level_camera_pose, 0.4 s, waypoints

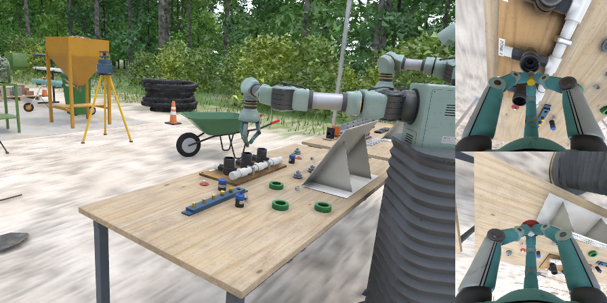R 745 192 1722, 0 100 0, -73 0 -68, 6, tips 0 -11 145, 10 5 146, -10 5 146. L 110 340 1594, 0 100 0, 99 0 12, 10, tips 0 13 146, 11 -6 146, -11 -6 146. Base. Camera 484, 1 24 97, 100 -6 0
R686548681500600500427500432006t500500500i500500500m500500500 L528585648500600500599500512010t500500500i500500500m500500500 B500500500

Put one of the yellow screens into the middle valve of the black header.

R686548681500600500427500432000t500509495i486492492m514492491 L528585650500600500599500512000t500490495i486508492m514508492 B500500501
